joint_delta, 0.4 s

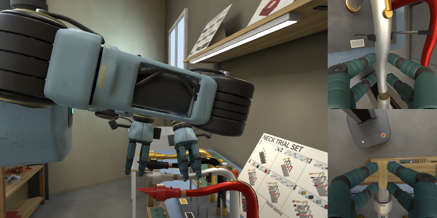R joints 78 6 -86 105 88 -92 25, 293 75 213, -17 4 -98, 29 96 -1, 12, tips 18 -14 131, 19 15 131, -19 14 131, -19 -13 131. L joints 64 39 -72 104 -93 71 -51, 447 31 192, -4 -49 -87, -32 -82 47, 13, tips 18 14 131, 19 -16 131, -19 -14 131, -19 13 130. Torso joints 822. Base. Camera 98 -569 427, 40 91 -7, 92 -40 1

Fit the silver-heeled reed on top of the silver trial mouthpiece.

R506506497493488499485488t500504499i500493497m500495498r500505498 L500500500500500500501487t500485494i500522490m500523489r500479490 B500500500
